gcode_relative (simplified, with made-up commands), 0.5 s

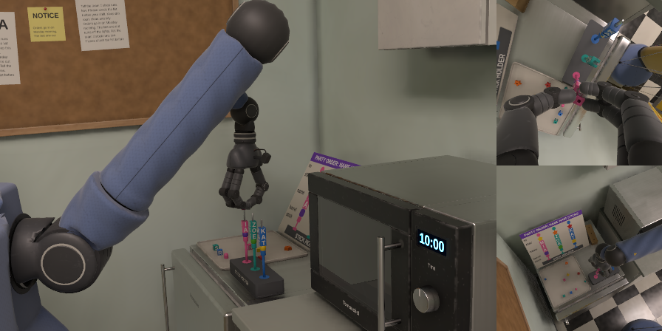R 506 -576 197, -5 3 -100, -71 71 6, 6, tips 0 -16 159, 15 9 159, -15 16 161. Base. Camera -1040 -617 597, 98 2 -18, 1 -100 -5

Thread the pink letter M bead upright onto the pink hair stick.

G91 G1 X0.1 Y0.5 Z-19.1 A0.0 B0.0 C0.0 S2.5
